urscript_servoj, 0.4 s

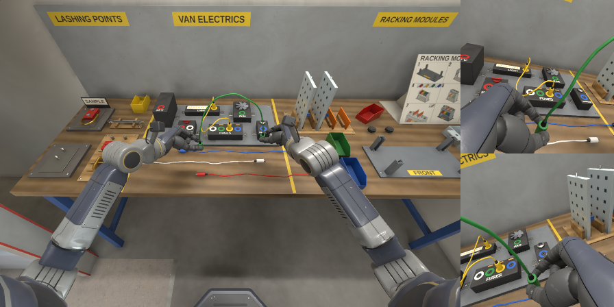R joints 51 39 -71 103 20 -52 83, 591 -115 153, 42 67 -62, 87 -50 5, 3, tips 14 34 124, 15 60 126, 6 45 64, -10 42 57, -22 41 52. L joints 58 40 -70 102 53 -50 50, 555 104 152, 16 -77 -62, -98 -17 -5, 3, tips 16 -34 125, 15 -59 127, 7 -45 64, -10 -43 57, -22 -41 52. Torso joints 555. Base. Head 0 49. Camera 109 0 613, 66 0 -75, 0 -100 0
servoj([0.8900, 0.6745, -1.2472, 1.8044, 0.3434, -0.9131, 1.4558]) # right
rq_move(247) # right
set_thumb([0.014, 0.034, 0.124]) # right
set_index([0.015, 0.060, 0.126]) # right
set_middle([0.006, 0.045, 0.064]) # right
set_ring([-0.010, 0.042, 0.057]) # right
set_little([-0.022, 0.041, 0.052]) # right
servoj([1.0080, 0.6926, -1.2279, 1.7722, 0.9177, -0.8746, 0.8646]) # left
rq_move(246) # left
set_thumb([0.016, -0.034, 0.125]) # left
set_index([0.015, -0.059, 0.127]) # left
set_middle([0.007, -0.045, 0.064]) # left
set_ring([-0.010, -0.043, 0.057]) # left
set_little([-0.022, -0.041, 0.052]) # left
set_torso([0.555])
set_base([0.000, 0.000, 0.0000])
set_head([-0.0001, 0.8484])

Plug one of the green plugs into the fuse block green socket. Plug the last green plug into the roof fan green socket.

servoj([0.8860, 0.6791, -1.2441, 1.8032, 0.3473, -0.9191, 1.4578]) # right
rq_move(255) # right
set_thumb([0.016, 0.044, 0.122]) # right
set_index([0.017, 0.051, 0.123]) # right
set_middle([0.006, 0.044, 0.064]) # right
set_ring([-0.011, 0.043, 0.057]) # right
set_little([-0.021, 0.040, 0.052]) # right
servoj([1.0055, 0.6942, -1.2271, 1.7685, 0.9188, -0.8734, 0.8642]) # left
rq_move(255) # left
set_thumb([0.016, -0.044, 0.122]) # left
set_index([0.017, -0.048, 0.123]) # left
set_ring([-0.011, -0.042, 0.057]) # left
set_little([-0.021, -0.041, 0.052]) # left
set_base([0.064, 0.000, -0.0028])
set_head([0.0010, 0.8482])
